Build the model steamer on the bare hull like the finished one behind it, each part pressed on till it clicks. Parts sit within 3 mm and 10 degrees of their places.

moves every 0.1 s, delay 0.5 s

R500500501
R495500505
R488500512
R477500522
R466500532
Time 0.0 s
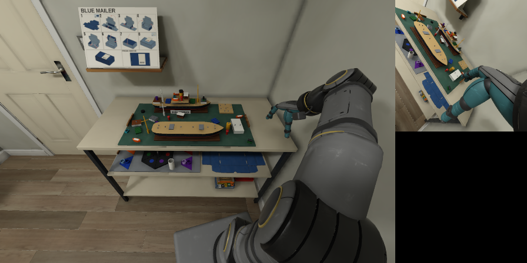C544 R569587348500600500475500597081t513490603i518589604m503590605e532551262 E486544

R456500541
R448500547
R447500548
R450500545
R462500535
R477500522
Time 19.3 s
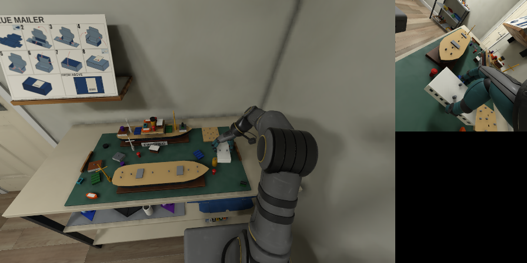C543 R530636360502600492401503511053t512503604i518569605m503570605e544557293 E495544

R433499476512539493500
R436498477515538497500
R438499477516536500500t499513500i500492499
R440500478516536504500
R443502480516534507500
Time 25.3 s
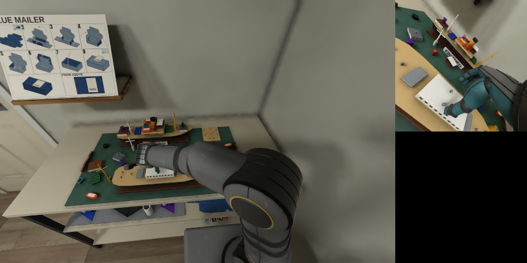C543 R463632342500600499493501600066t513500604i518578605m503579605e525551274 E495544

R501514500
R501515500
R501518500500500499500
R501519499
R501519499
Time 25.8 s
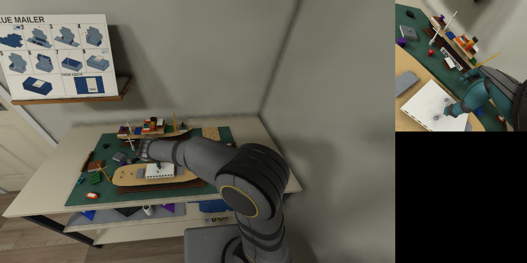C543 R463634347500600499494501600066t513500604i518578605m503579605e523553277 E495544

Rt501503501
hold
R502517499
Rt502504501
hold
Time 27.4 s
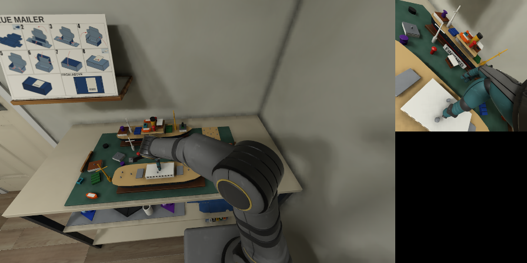C543 R459636350499600493492507599080t514495604i518587605m503588605e519553283 E495544

R557512560503500500500
R557513560503500500500
R557513560503500500500
R557513560503500500500
R558513560504500500500
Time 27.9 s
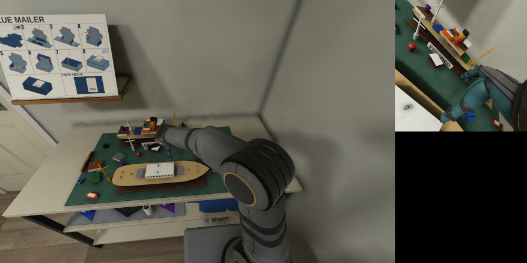C543 R471633363499600496491504600081t513490603i518589604m503588605e523553284 E495544

R558514560
R558514560504500500500
R557514560
R557514559503500500500
R555514556503500500500
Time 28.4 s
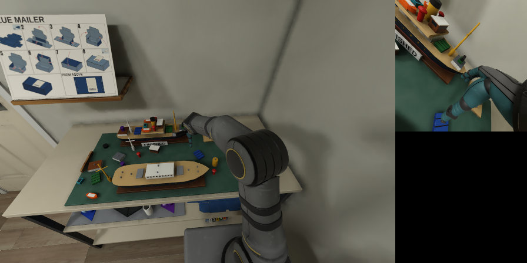C543 R497638383500600500493500600081t513490603i518589604m503588605e529556291 E495544

R550514551503500500500
R541515541503500500500
R529515529
R518513518
hold
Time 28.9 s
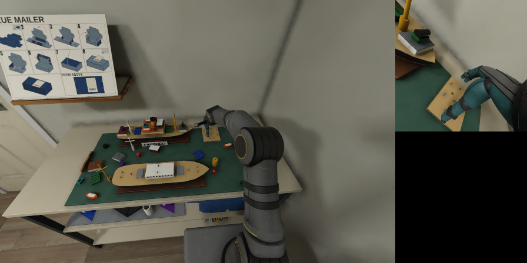C543 R519643406500600503492497600081t513490603i518589604m503588605e538566306 E495544

R504504504
hold
hold
hold
hold
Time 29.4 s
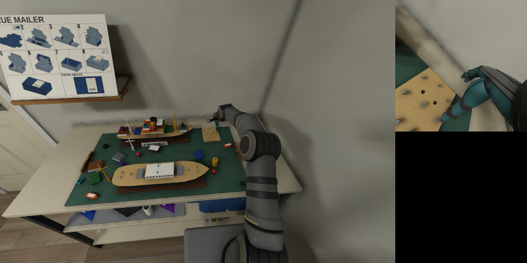C543 R532649419500600506492494600081t513490603i518589604m503588605e546580316 E495544

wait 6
R500500499
hold
hold
R500499500
hold
hold
R500500501501500500500
R500502502
R501505502
R501507501
R501509501
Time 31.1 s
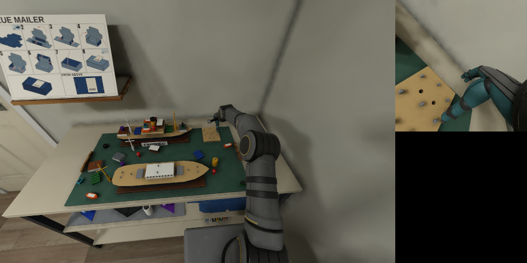C543 R533649420500600506493494600081t513490603i518589604m503588605e546581317 E495544

R500509500
R500506499
R499503498
R499501496
R498500495
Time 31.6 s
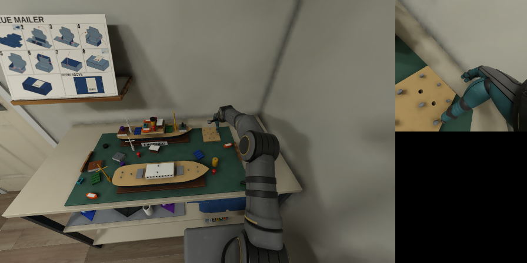C543 R533651421500600507493493599081t513490603i518589604m503588605e546581317 E495544

R498500493
R498500493
R498500492
R498499493
R498499493500501501500
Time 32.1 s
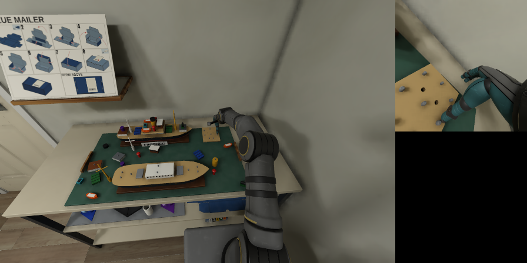C543 R532653420500600507493493599081t512490604i518589604m503588605e546582317 E495544

R498500493
R498499493
R498500493500500500500
hold
R500499497
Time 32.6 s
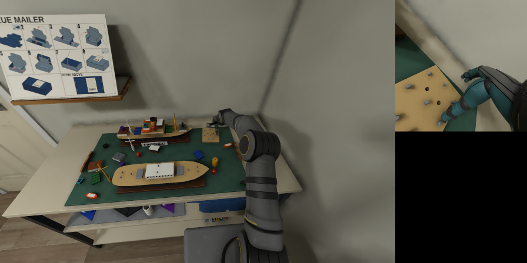C543 R531653417500600507492493599081t512491604i518589604m503588605e545579316 E495544

R501497500
R502494502
R501491502
R501489502
R500490501
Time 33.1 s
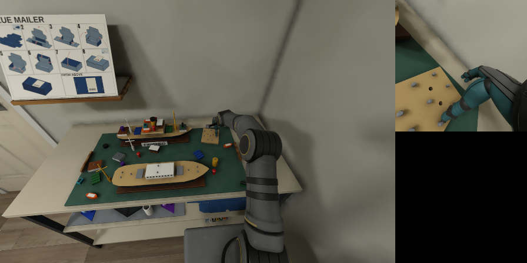C543 R530653415499600507493493600081t512491604i518589604m503588605e545577314 E495544

hold
hold
hold
hold
hold
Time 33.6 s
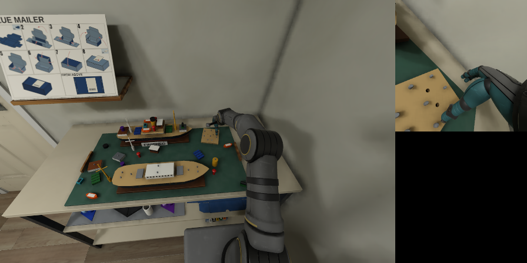C543 R531650415499600507493493600081t512491604i518589604m503588605e545576314 E495544

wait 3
R501489499
R501476499
R501457498
R500442497
R500430497
R500422496
R501418496
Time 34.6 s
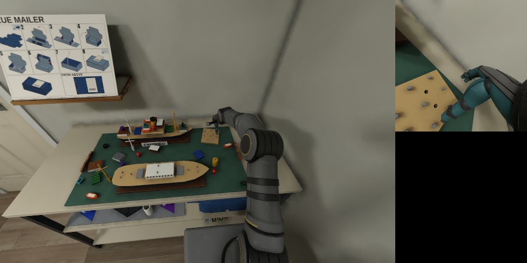C543 R531649415499600507493493600081t513491604i518589604m503588605e545576314 E495544

R501417496
R501422496
R500432497
R500453497
hold
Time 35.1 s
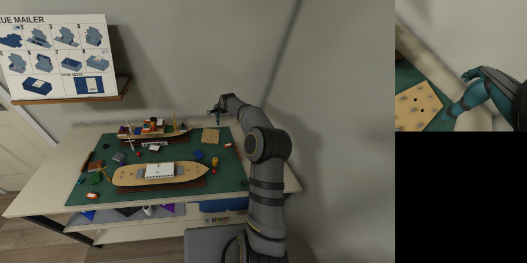C543 R531628415500600507493493599081t512491604i518589604m503588605e545570309 E495544

R501490499
hold
hold
hold
hold
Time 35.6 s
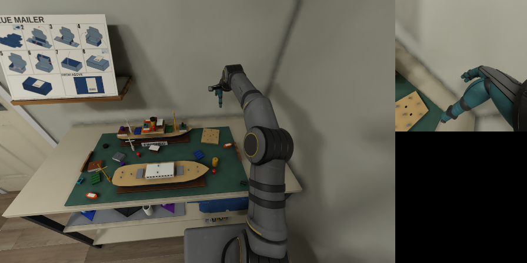C543 R531600413499600507493493599081t512491604i518589604m503588605e544568307 E495544

R500501499499498499500
R500504495497494498500
R500507489493488497500
R499510482489480496500
R497511475486470495500e502507506
R494509469486461496500e501507507
R490505465487452498500e499508507
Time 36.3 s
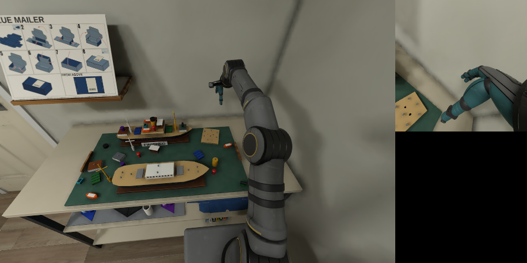C543 R531597413500600507493493599081t512491604i518589604m503588605e544568307 E495544

R486501463491446501500e500508508
R485496464495442504500e501510509
R484492467500443507500e501510508
R485489471504447509500e501510508
R488489476506455509500e501508506
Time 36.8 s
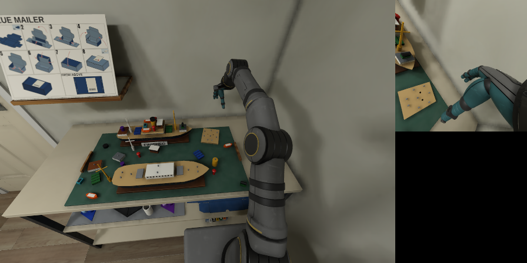C543 R530601406505600494466507594081t513491604i518589604m503588605e545570309 E495544

R491490482506465508500e500506505
R495493488504478506500
R497496494502488504500
hold
hold
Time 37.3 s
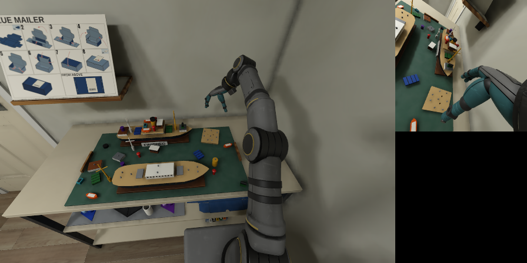C543 R524600393507600493412509547081t513491604i518589604m503588605e545573311 E495544

hold
hold
hold
Rt500495498i500505498m500503499
Rt500488494i500513493m500510495
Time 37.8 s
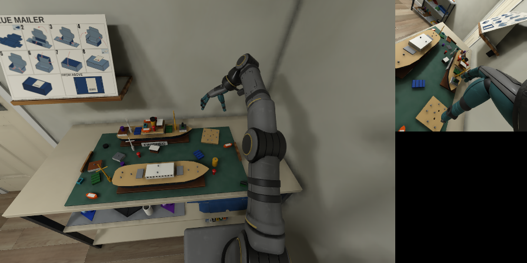C543 R522597388500600500401500517081t513491604i518589604m503588605e545574312 E495544

Rt499483490i500518488m500516491
Rt499484488i500516488m500517489
Rt501490491m501513490
Rt501495494
Rm500503497
hold
R501503501t500504504i500495504m500495504
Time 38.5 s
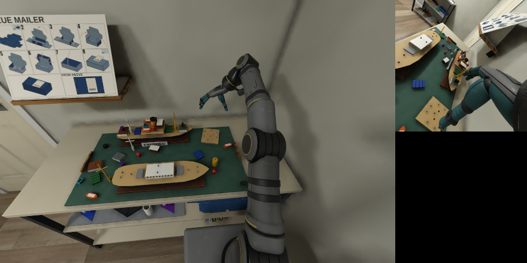C543 R522597388500600500401500517081t512480599i518600598m503598601e545574312 E495544

R501513505501500500500t500504505m500490508
R501527511502500500500t500504504i500494504m500495504
R502543518503500500500t500502502i500495504m500495504
R502557523505500500500t500502501i500495503
R503569527505500500500t500502501
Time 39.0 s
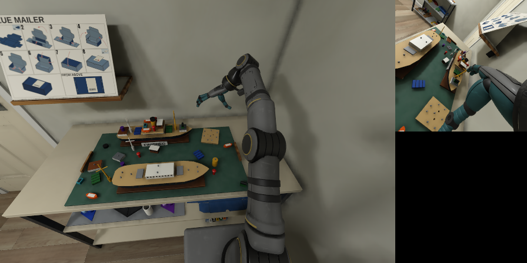C543 R522597388500600500401500517081t513469589i518610590m503611591e545574312 E495544

R503576528506500500500t500503502
R503580527505500500500i500500501
R503579524505500500500t500503502
R502574518504500500500t500503501i500498501m500497501
R502564511t500499500i500499500m500499500
